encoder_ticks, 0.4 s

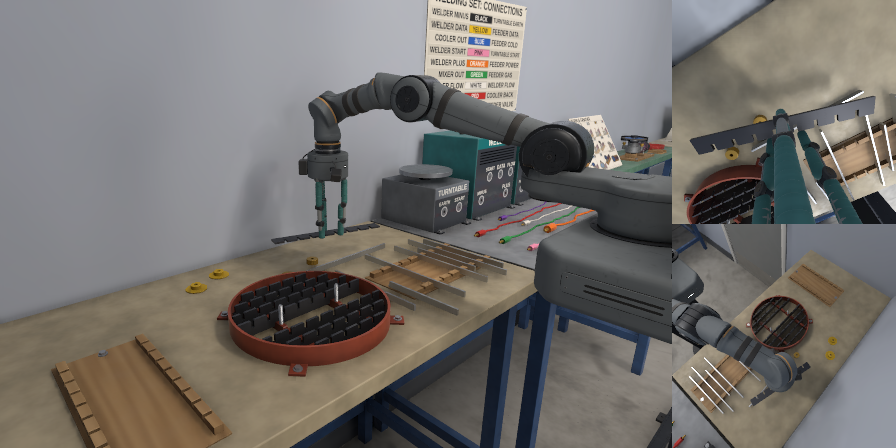R joints 4 -16 65 41 -26 88 -27, 715 97 82, 0 0 -100, 24 -97 0, 44. Torso joints 792. Base. Camera -124 810 440, 72 -63 -30, -66 -75 -1
2091,1864,2787,2516,1753,3046,1737,44,792,0,0,2048

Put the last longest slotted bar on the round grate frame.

2160,1668,2663,2778,1814,2871,1875,35,792,0,0,2048
